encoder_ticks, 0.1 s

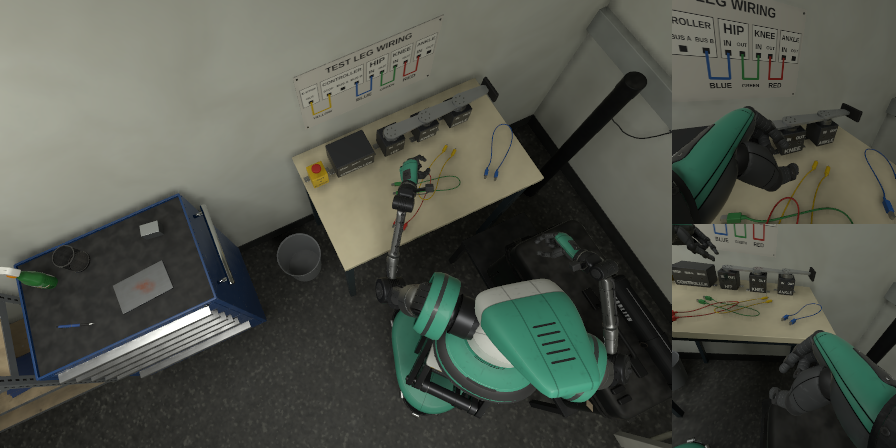R joints 19 40 -14 127 68 -71 20, 415 -79 140, -15 50 -85, 87 48 13, 12, tips 15 27 125, 15 66 125, 6 44 74, -10 40 66, -22 39 60. L joints 7 22 28 122 32 -61 42, 530 399 199, 67 -38 -63, -67 -67 -31, 12, tips 15 -28 125, 15 -66 125, 6 -44 74, -10 -40 66, -22 -39 59. Torso joints 275. Base. Camera -204 334 1620, 26 18 -95, 41 -91 -6
2270,2498,1889,3498,2822,1237,2281,12,15,27,125,15,66,125,6,44,74,-10,40,66,-22,39,60,2130,2297,2364,3442,2417,1356,2530,12,15,-28,125,15,-66,125,6,-44,74,-10,-40,66,-22,-39,59,275,0,0,2048

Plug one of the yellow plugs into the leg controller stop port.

2271,2498,1888,3497,2822,1237,2282,13,15,28,125,16,66,126,6,44,75,-10,40,66,-21,39,60,2130,2297,2365,3441,2418,1357,2529,12,15,-28,125,16,-66,126,6,-44,75,-10,-40,66,-21,-38,60,275,0,0,2058
